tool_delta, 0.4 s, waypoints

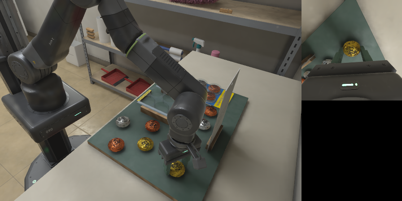R 91 534 331, 0 100 0, -90 0 -44, 53. Base. Camera 573, 2 64 77, 100 -3 0

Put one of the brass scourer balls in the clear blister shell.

R496496470500500500495 B500500500
